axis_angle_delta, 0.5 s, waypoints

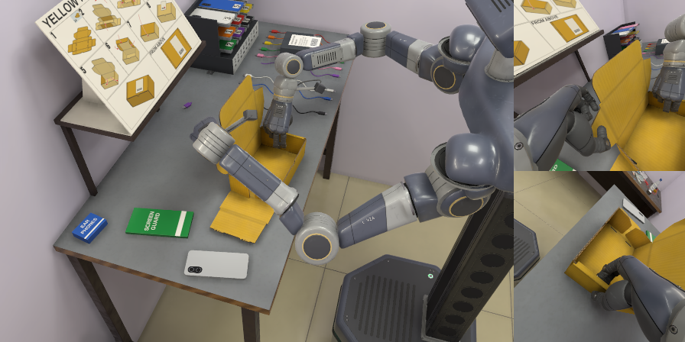R 519 -112 35, 0 -14 -99, 3 99 -14, 4, tips 16 40 124, 23 59 124, 6 58 122, -10 43 54, -22 41 51. L 629 102 190, -10 -39 -91, -75 63 -19, 18, tips 16 -24 106, 17 -70 108, 7 -44 74, -10 -40 66, -21 -39 60. Base. Camera 273 907 1005, 21 -65 -73, -96 -29 -2

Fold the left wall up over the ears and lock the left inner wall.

right position: -0.3 -0.1 -0.8; rotation: 0.16 0.99 0.01 0.8; gripper: 0.0; thumb: 0.3 2.9 -1.4; index: -0.1 -0.9 -0.3; middle: 0.0 -0.7 -0.3; ring: -0.1 0.0 0.2; little: 0.1 0.0 0.1
left position: -3.8 6.3 1.7; rotation: -0.12 0.87 -0.47 0.2; gripper: 1.7; thumb: 0.1 0.0 0.0; middle: 0.0 0.0 0.0; ring: 0.0 0.0 0.0; little: 0.0 0.0 0.0
